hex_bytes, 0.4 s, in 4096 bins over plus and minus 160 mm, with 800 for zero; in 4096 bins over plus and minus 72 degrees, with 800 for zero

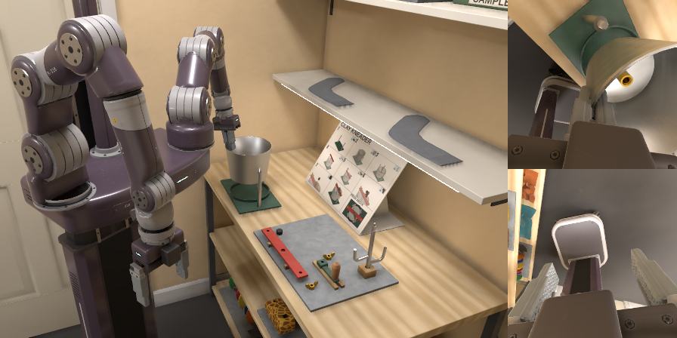R -182 622 689, 0 100 0, -63 0 -78, 94. L -84 687 1541, 16 98 -8, 88 -18 -43, 8. Base. Camera 882, 0 45 89, 100 -1 0

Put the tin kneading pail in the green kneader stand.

8008008008008008000008357B1A5D7F87ED80AFFF800800800
